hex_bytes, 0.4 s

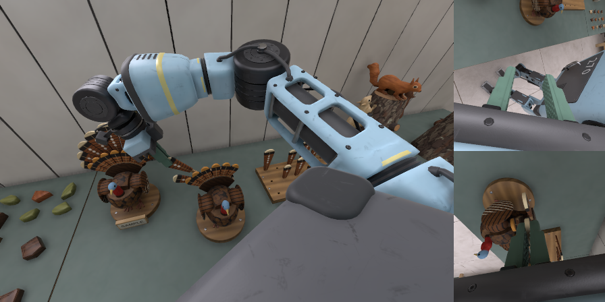R -166 339 342, 38 92 10, -27 0 96, 5. L -356 173 -59, 54 71 45, 84 -48 -24, 37. Base. Head -40 42. Camera 583, 0 66 75, 100 0 0

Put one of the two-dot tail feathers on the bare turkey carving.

8307D78958017CA802FFF800800800800800800A8C800800800800800
